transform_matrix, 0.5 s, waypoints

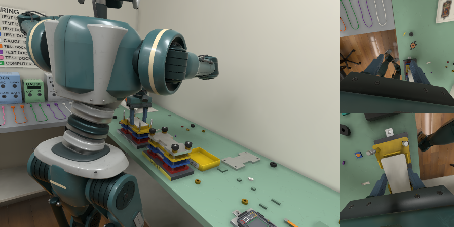R 335 25 913, 0 0 -100, -87 50 0, 56. L 400 308 1128, 1 1 -100, 64 -77 0, 72. Base. Camera -527 -470 1269, 89 35 -29, 39 -91 11
right matrix: -0.497 -0.868 0.000 0.335 -0.868 0.497 -0.003 0.025 0.003 -0.001 -1.000 0.913; gripper: 0.056
left matrix: 0.771 0.637 0.008 0.400 0.637 -0.771 0.005 0.308 0.009 0.001 -1.000 1.128; gripper: 0.072
base: 0.000 0.000 0.000

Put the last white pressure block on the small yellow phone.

right gripper: 0.070
